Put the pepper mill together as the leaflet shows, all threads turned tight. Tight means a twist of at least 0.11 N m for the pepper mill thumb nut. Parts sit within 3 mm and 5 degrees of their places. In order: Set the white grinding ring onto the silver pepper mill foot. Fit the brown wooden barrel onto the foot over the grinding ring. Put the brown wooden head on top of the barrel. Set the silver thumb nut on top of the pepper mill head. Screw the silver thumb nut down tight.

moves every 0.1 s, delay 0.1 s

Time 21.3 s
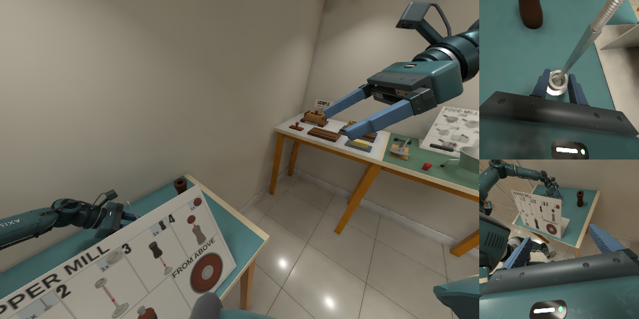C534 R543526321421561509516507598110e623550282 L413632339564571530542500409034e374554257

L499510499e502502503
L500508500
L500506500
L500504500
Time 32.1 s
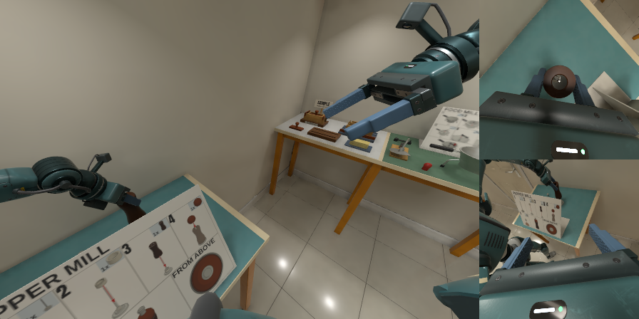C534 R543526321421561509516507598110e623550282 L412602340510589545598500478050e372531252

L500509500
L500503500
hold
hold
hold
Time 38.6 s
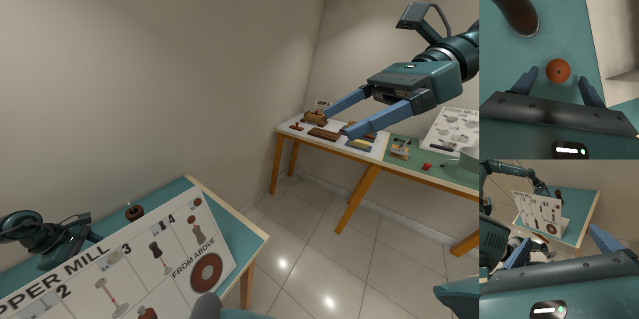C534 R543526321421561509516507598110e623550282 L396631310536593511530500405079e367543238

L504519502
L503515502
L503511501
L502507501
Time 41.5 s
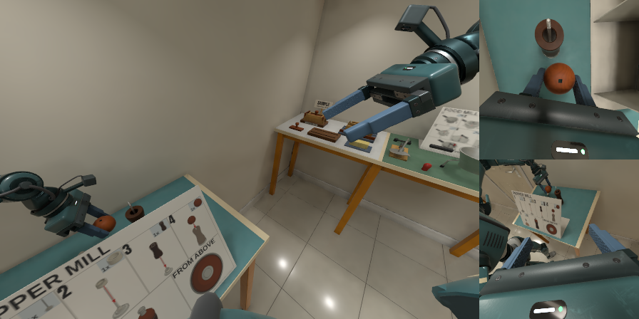C534 R543527321421561509516507598110e623550282 L401606323532593519551500414053e368537241

L520464509500490500500
L515475506500493500500
L509487503
L504495501500499499500
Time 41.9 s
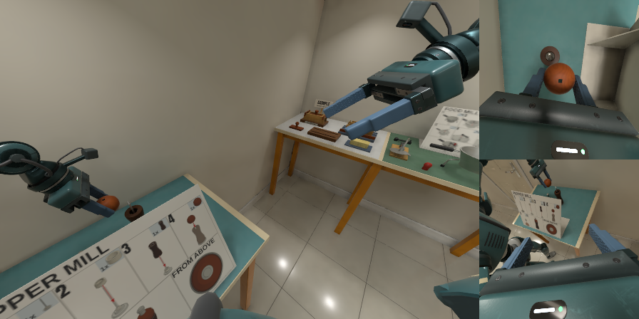C534 R543526321421560509516507598110e622550283 L409590327529593524563500422053e369531243

hold
hold
hold
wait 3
L501501504
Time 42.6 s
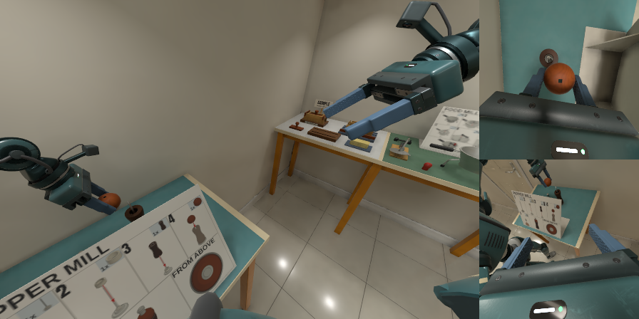C534 R543526321421561509516507598110e623550283 L410589327529593524564500423053e369531243

L502502509
L504504517
L504506522
L504508522
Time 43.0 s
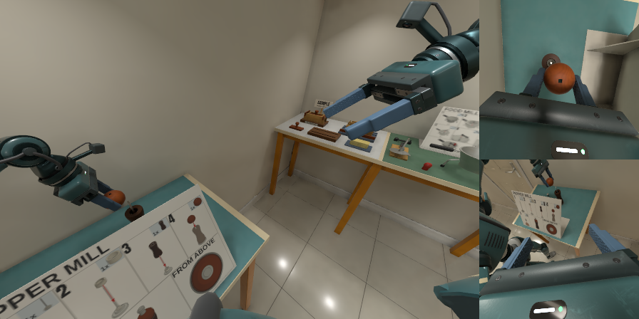C534 R543526321421561509516507598110e623550283 L411590332529593524564500423053e370530247

L504509518
L503509511
L501509505
L500511501
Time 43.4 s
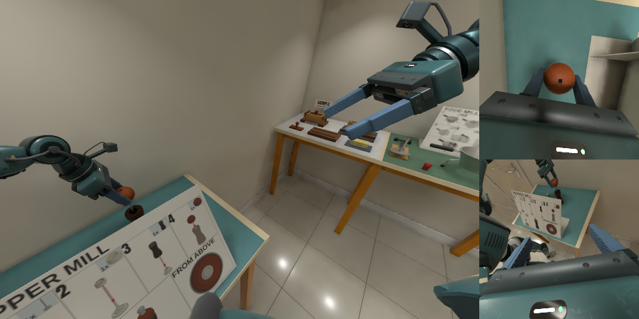C534 R543526321421561509516507598110e623550283 L412594338529593524564500423053e373531254

L500512500
L500514499
L500516500
L500517500e501502503
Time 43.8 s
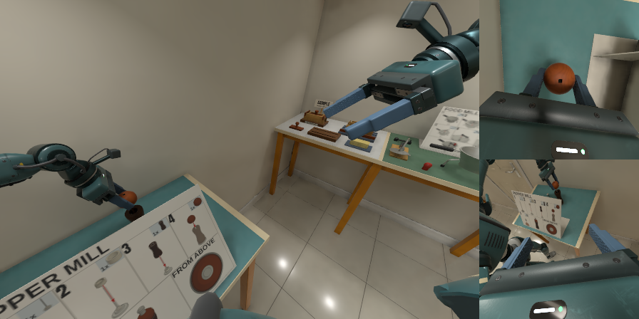C534 R543526321421561509516507598110e623550283 L412599338529593524564500423053e373532255

L500517500
L500515500
L500514499
L500511499
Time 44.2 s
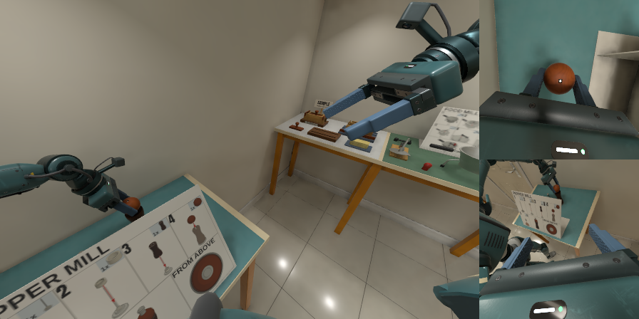C534 R543526321421561509516507598110e623550282 L412605338529593524564500423053e373534256

L500509500
L500506500
L500504499
hold
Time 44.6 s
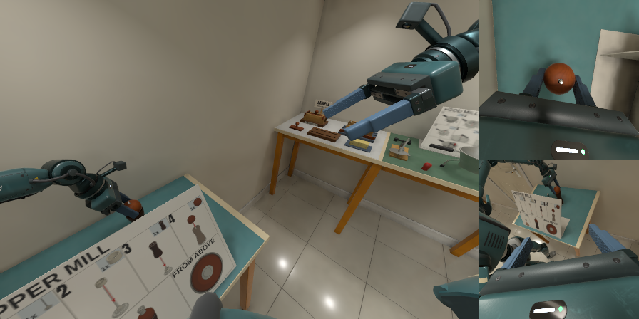C534 R543526321421560509516507598110e622550283 L412609339529592525564501423053e373535257

hold
L500505499499501500523
hold
hold
hold
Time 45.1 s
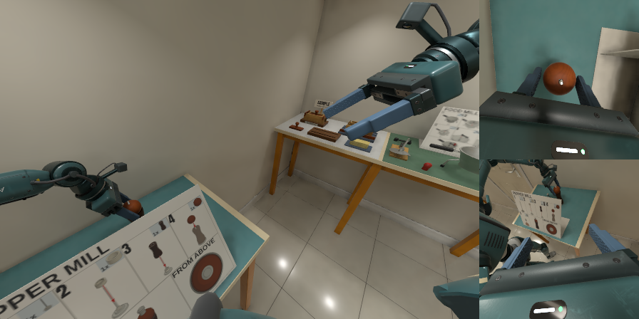C534 R543526321421561509516507598110e623550282 L412610338529593524563500422070e373536257

hold
hold
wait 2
L499495500
L498489499
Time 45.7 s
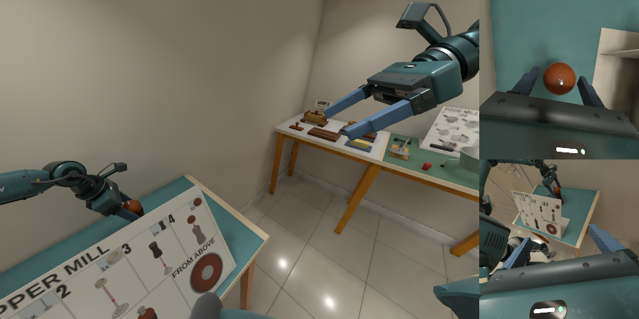C534 R543526321421561509516507598110e623550282 L412610338529593524563500422076e373536257

L496482496500499500500
L492478493499498501500
L485483489498496502500
L478494485495493503500
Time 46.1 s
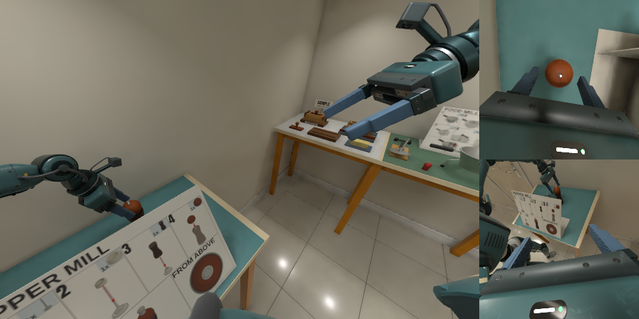C534 R543526321421560509516507598110e623550282 L410603337528593524564500423076e372534254

L470511481493489504500
L464523481492486506468e496502489
L460531482491485507500e498503495
L459533484491485507500
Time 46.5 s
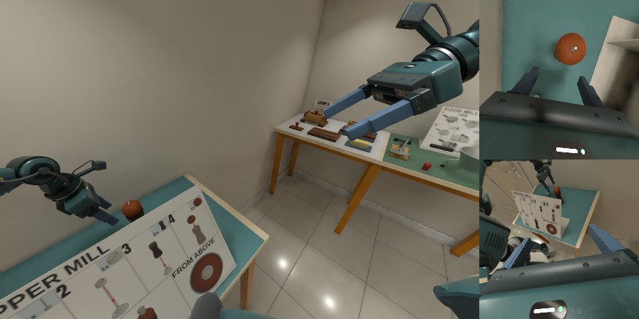C534 R543526321421560509516507598110e623550282 L399606330520596519574498433074e370534248

L459535483490485507500e499512500
L460534482490485507500
L463530481491486506500
L467526482493487506500
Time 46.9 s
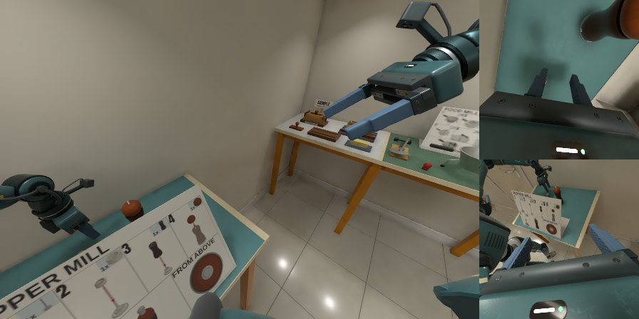C534 R543526321421561509516507598110e623550283 L382620323507599508587498452044e370538248

L476519485495490505500
L485512490496494503500e499508499
L493505495
hold
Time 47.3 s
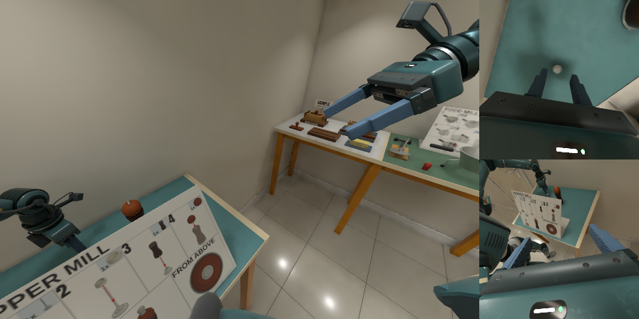C534 R543526321421561509516507598110e623550283 L371628317501600501594500465044e370540248

hold
hold
L500500500
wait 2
L500504500
L500508500
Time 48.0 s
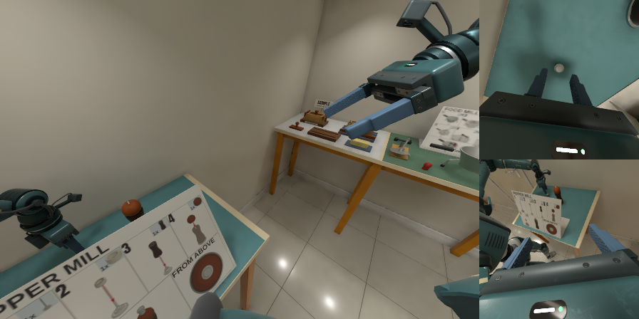C534 R543526321421561509516507598110e622550283 L370628316500600500594500465044e370541248

L501514501
L501518501
L501520501
L500518500
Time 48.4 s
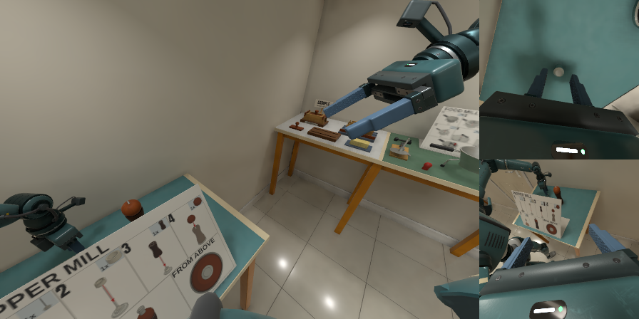C534 R543526321421561509516507598110e622550283 L371634317500600500594500465044e370543250

L500513500
L500508500
hold
L500501500
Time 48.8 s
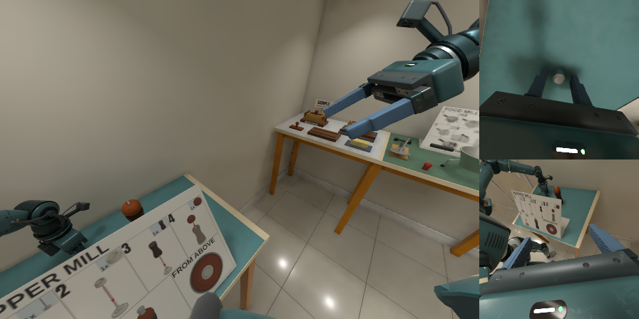C534 R543526321421561509516507598110e622550283 L371639317500600500594500465044e371545252

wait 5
L500500500500500500460
L500500500500500500460
L500500500500500500460
L500500500500500500466
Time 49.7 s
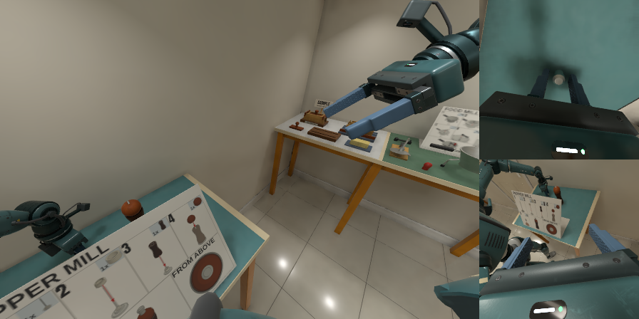C534 R543526321421561509516507598110e622550283 L371640317500600500594500465034e371545252

hold
hold
L500498500
L500494500
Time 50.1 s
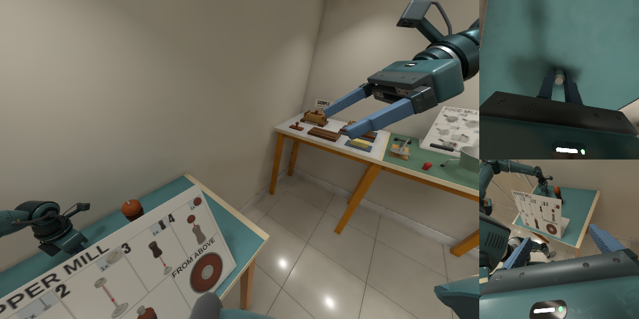C534 R543526321421561509516507598110e622550283 L371640317500600500594500465021e371545252

L501486500500499500500
L503477501
L508469502500497500500
L514463503500495500500
